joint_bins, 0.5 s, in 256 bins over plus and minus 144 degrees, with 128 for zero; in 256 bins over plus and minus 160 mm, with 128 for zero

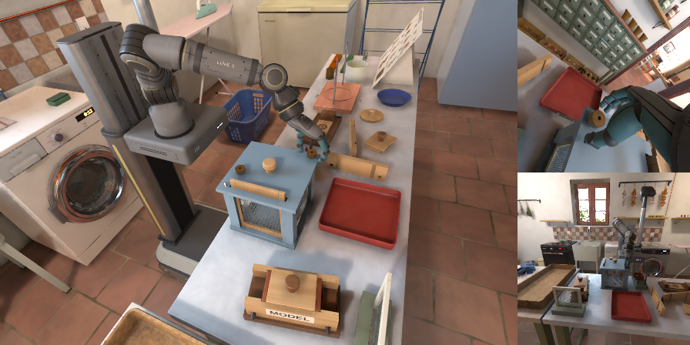R joints 54 45 66 95 -76 43 57, 592 -66 193, 0 0 -100, 96 -28 0, 50, tips 13 8 105, 20 71 105, 6 70 105. Torso joints 571. Base. Camera 742 -628 659, -36 64 -67, 91 41 -10

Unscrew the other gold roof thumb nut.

118 137 129 103 144 155 108 160 128 128 128 128 128 128 128 128 128 128 128 128 128
